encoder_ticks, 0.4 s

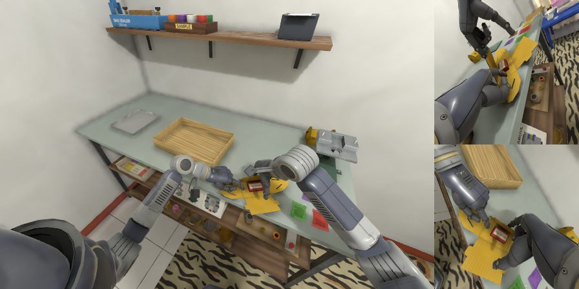R joints 24 53 -62 103 37 -93 31, 484 -44 877, -8 -4 -100, 91 40 -9, 61, tips 15 -5 124, 15 99 125, 6 43 74, -10 40 67, -21 39 60. L joints 44 29 -56 93 64 -73 -50, 485 75 792, 10 -24 -97, -39 88 -26, 0, tips 32 -78 94, 29 -111 121, 5 -40 64, -10 -38 59, -22 -37 55. Torso joints 498. Base. Camera 114 21 1371, 73 19 -66, 25 -97 0
2326,2653,1340,3219,2466,990,2395,61,15,-5,124,15,99,125,6,43,74,-10,40,67,-21,39,60,2551,2374,1412,3101,2773,1218,1483,0,32,-78,94,29,-111,121,5,-40,64,-10,-38,59,-22,-37,55,498,0,0,2048

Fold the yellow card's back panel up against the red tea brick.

2356,2645,1329,3273,2428,1033,2405,61,15,-5,124,15,98,125,6,43,75,-10,40,67,-21,39,60,2547,2378,1409,3102,2765,1214,1491,0,32,-78,94,28,-106,123,5,-40,65,-10,-37,58,-22,-37,55,497,0,0,2048
